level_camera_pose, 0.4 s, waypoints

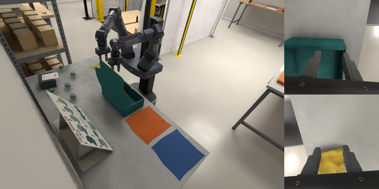R -258 718 1131, 0 100 0, -78 0 -63, 40. L -138 717 994, 0 100 0, 77 0 63, 40. Base. Camera 885, 7 69 72, 99 -10 0
R435679533500600500422500437040 L465679498500600500577500563040 B500500500

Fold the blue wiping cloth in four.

R436679532 L466679498 B501610500
